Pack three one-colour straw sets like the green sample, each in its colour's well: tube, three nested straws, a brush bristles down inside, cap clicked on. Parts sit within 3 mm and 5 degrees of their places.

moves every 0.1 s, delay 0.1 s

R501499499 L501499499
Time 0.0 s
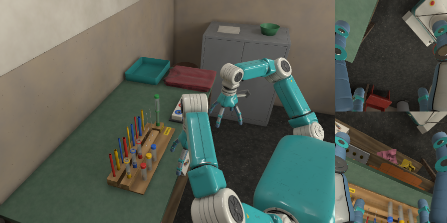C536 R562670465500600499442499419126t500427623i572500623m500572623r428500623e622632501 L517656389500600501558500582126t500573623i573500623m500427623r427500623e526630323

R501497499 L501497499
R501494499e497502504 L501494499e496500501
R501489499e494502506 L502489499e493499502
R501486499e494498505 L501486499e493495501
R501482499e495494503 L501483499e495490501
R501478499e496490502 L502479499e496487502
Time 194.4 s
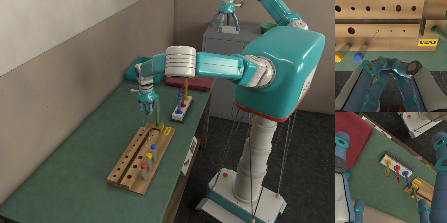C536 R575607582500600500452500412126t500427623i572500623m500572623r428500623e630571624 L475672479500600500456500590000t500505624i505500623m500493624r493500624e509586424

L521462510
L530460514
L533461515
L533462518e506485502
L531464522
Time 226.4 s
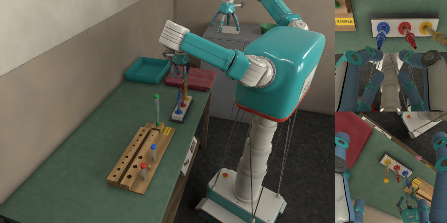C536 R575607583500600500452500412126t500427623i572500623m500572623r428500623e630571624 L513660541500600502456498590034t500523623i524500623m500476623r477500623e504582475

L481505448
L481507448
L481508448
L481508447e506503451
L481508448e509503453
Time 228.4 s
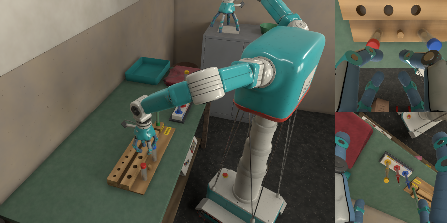C536 R575607582500600500452500412126t500427623i572500623m500572623r428500623e630572624 L473687430500600500456500590034t500523623i524500623m500476623r477500623e525593399

L494517484
L498507494
hold
hold
hold
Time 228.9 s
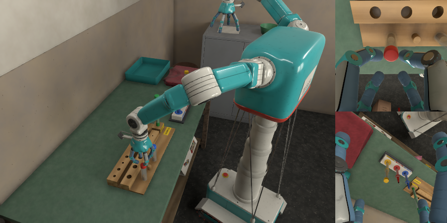C536 R575607582500600500452500412126t500427623i572500623m500572623r428500623e630572624 L471693424500600500456500590034t500523623i524500623m500476623r477500623e522594401

hold
hold
L501499500
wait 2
L501509500
L501519499
L500524499
L500522500
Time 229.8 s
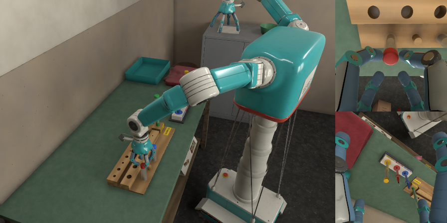C536 R575607582500600500452500412126t500427623i572500623m500572623r428500623e630572624 L471698424500600500456500590034t500523623i524500623m500476623r477500623e520596403

L501520500
L501518499
L500511499
hold
hold
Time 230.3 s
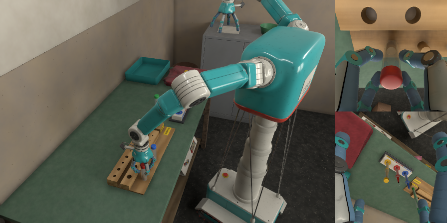C536 R575607582500600500452500412126t500427623i572500623m500572623r428500623e630572624 L471708424500600500456500590034t500523623i524500623m500476623r477500623e515600407

L501498500
Lt500495500i496500500m500504500r504500500
Li490500500m500510500r505500500
Lt500495500i495500500m500505500r505500500
Lt500495500i494500500m500505500r505500500
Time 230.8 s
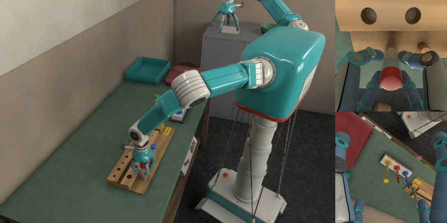C536 R575607582500600500452500412126t500427623i572500623m500572623r428500623e630571624 L471708424500600500456500590027t500520623i521500623m500479623r479500623e515600407

Lt500495500i496500500m500504500r505500500
Lt500494497i491500496m500509496r508500496
Lt500484490i476500485m500525485r523500486
Lt500476483i466500473m500534473r533500475
L501497500t500479486i469500478m500531478r530500479
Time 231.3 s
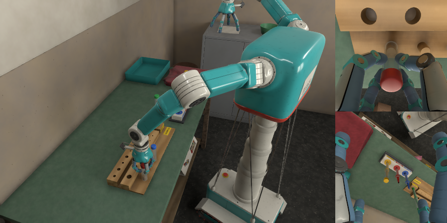C536 R575607582500600500452500412126t500427623i572500623m500572623r428500623e630572624 L471708424500600500456500590019t500516623i516500623m500484623r484500622e515600407

L501487500t500478485i468500476m500532476r531500477
L500475500t500476484i466500474m500534474r533500475
L501465501t500475483i465500472m500535472r534500473
L503459505t500475482i465500471m500536470r535500472
L505456513
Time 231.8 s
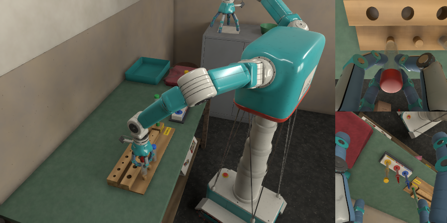C536 R575607582500600500452500412126t500427623i572500623m500572623r428500623e630572624 L471697425500600500456500590018t500515622i515500622m500484622r484500622e520596403

L508454521
L511457530i464500470
L514463536t500474482m500537469r536500471
L516469540
L517472543
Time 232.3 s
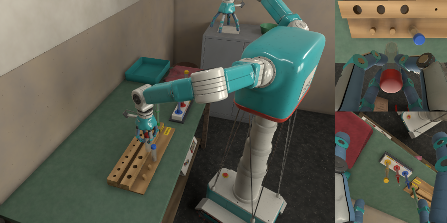C536 R575607582500600500452500412126t500427623i572500623m500572623r428500623e630571624 L477675439500600500456500590018t500515622i515500622m500484622r484500622e527591398

L518475545i464500469
L518477546
L518479547
L518481547
L519482547e480493526
